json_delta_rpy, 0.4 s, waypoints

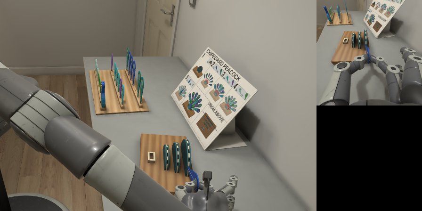R 731 -21 118, -12 91 -40, 99 14 4, 0, tips 0 -13 175, 30 94 177, 0 8 178, -30 94 177. Base. Camera 672 -567 694, -12 84 -53, 97 21 11

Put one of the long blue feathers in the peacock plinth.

{"arm": {"position": {"x": -2.3, "y": 8.8, "z": -4.2}, "thumb": {"thumb_x": 0.0, "thumb_y": 8.3, "thumb_z": -3.5}, "index": {"index_x": 0.0, "index_y": -0.4, "index_z": 0.2}, "middle": {"middle_x": 0.0, "middle_y": -13.2, "middle_z": -6.1}, "ring": {"ring_x": 0.0, "ring_y": -0.4, "ring_z": 0.2}}}
